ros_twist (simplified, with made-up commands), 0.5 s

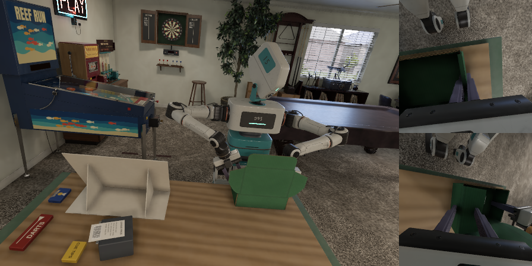R 438 -132 914, 1 51 -86, 2 86 51, 55. L 443 97 847, 1 1 -100, 2 100 1, 9. Base. Camera 1368 -394 1548, -92 4 -38, 1 100 9

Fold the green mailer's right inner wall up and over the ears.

right_twist: {linear: {x: -0.001, y: 0.002, z: -0.009}, angular: {x: -0.24, y: 0.01, z: 0.00}}
right_gripper: {position: 0.040}
left_twist: {linear: {x: 0.000, y: 0.000, z: 0.000}, angular: {x: 0.00, y: 0.00, z: 0.00}}
left_gripper: {position: 0.000}
cmd_vel: {linear: {x: 0.000, y: 0.000}, angular: {z: 0.000}}
